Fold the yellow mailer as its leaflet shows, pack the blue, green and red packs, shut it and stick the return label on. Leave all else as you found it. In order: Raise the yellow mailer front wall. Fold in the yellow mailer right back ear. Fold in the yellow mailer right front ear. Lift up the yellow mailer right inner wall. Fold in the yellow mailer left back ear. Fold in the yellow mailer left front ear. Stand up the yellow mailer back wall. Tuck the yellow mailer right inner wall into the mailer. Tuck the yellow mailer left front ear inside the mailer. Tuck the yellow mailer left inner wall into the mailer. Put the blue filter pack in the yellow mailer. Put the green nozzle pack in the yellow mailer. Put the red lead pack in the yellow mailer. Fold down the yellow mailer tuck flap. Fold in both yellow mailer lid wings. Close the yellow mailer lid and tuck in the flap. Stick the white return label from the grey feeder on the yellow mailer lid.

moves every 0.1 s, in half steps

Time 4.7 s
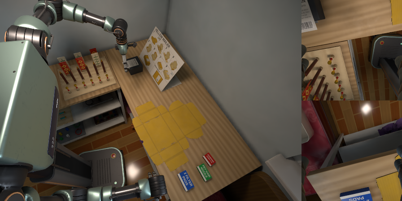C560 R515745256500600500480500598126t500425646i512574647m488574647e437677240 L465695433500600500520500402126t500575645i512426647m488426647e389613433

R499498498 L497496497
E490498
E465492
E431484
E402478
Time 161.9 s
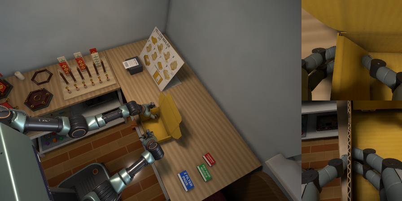C560 R502765336476574563593499537000t500491644i512506646m488505645e456713248 L518761377562573528534507406031t500523644i512474646m488474646e412706325

L501514503517500514500t500497500i500506499m500504500
L499506504508500506500t500496499i500507498m500505499
L494504508509498504500t500495499i500508498m500505499
L495502511511500505500t500494499i500508498m500505499
L497502508508500503500t500493498i500507499m500504499
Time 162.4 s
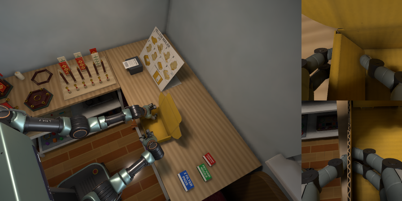C560 R502765336476574563593499537000t500491644i512506646m488505645e456713248 L518764378555574539533524409025t500520644i512478645m488480645e414704324

Lt500492498i500507499m500504499
Lt500490497m500504499
L495502507491500499500t500489497i500508498m500505499
L496500509474500492500t500489497i500510498m500506499
L495500511459500486500t500489496i500511497m500507498
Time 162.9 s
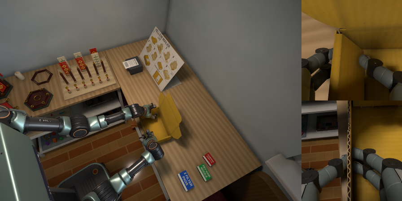C560 R502765336476574563593499537000t500491644i512506646m488505645e456713248 L518764378556575534533517407021t500519644i512480645m488482645e414704326

L496498509449500482500t500487495m500508498
L496496509449500482500t500485495i500509498m500508498
L497498508448500481500t500485494m500509497
L497498508458500483500t500484494m500511497
L498498503477500491500t500483493i500507498m500512496
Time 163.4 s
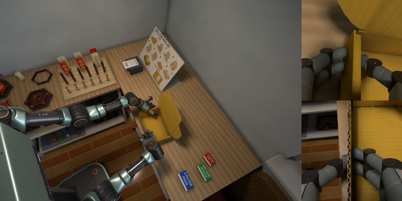C560 R502765336476574563593499537000t500491644i512506646m488505645e456713248 L517763379568573501532472410017t500518645i512486644m488483644e412701339

Lt500481492m500513496
hold
Lt500479491m500515496
Lt500479490i500507498m500515495
hold
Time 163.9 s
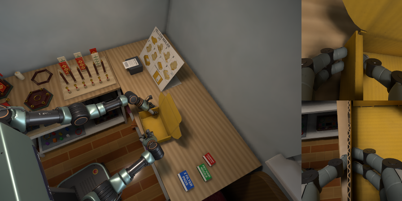C560 R502765336476574563593499537000t500491644i512506646m488505645e455713248 L517763379569573499532469410016t500518645i512486644m488482645e412700339

Lt500478489i500508497m500517494
L498500499500500500500t500477489i500509497m500518494
L499500497509498504500t500476488
L501500496518498505500
L502500494520500506500
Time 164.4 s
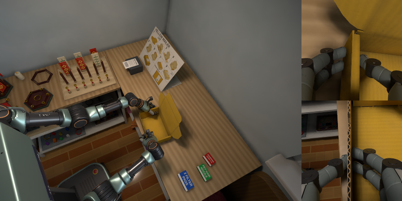C560 R502765336476574563593499537000t500491644i512506646m488505645e455713248 L517763379566574507533479408016t500517644i512485645m488483645e411702337

L502500494520500506500t500479490i500509497m500517494
L502502494521500508500t500481491i500509497m500516494
L502502494521500508500t500489496i500506498m500510497
L502502494523500509500t500499499i500502499m500502499
L502504494522500510500t500502501i500501500m500499500
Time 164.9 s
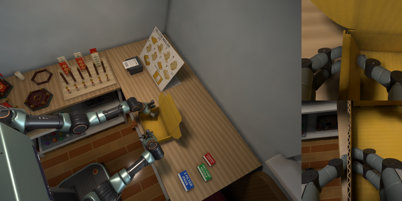C560 R502765336476574563593499537000t500491644i512506646m488505645e456713248 L518763378561576522534500406018t500516644i512481646m488481646e412704330

L503504492522500510500t500503500i500500499m500499499
L503502492521500508500i500502499
L503502492523500509500t500502500i500501499m500499500
L502502494520502506500t500503500i500501499m500498500
L502500494i500502499
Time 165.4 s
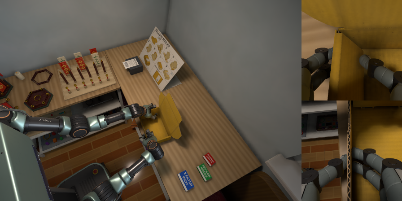C560 R502765335476574563593499537000t500491644i512506646m488505645e455713248 L518764377556575536533520408026t500520644i512477647m488478646e414704325

L501500498506500502500t500500501m500500501
L498500506509500504500t500489497i500512497m500509498
L496500509511500505500t500480492i500519494m500516495
Lt500477490i500520493m500517494
Lt500477490i500520493
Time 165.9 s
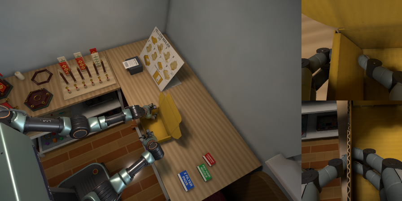C560 R502765335476574563593499537000t500491644i512505646m488505645e455713248 L518764378554574540533526409019t500518644i512480646m488484645e414704324

hold
Lt500480491i500519493m500513495
Li500519493m500513496
Lt500487494i500519493m500513496
hold
L500500497492500497500t500486493m500513495
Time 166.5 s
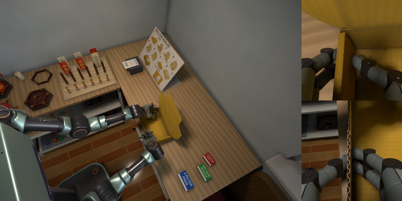C560 R502765335476574562593499537000t500491644i512506646m488505645e455713248 L517764379554574541533526409004t500508642i512486645m488489644e414704324

L498498499472500491500t500485492i500519492
L497498500457500485500
L497498500449502482500t500484492m500514494
L497498500448502481500
L498498499449500482500t500483491i500515494
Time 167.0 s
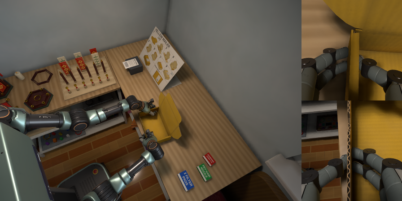C560 R502765335476574562593499537000t500491644i512505646m488505645e455713248 L517763380564576513534488407004t500510643i512490644m488488644e412703334

L498498499457500485500t500482490i500513495m500515494
L499498497475500490500
Lt500480489i500510496
hold
L502498494
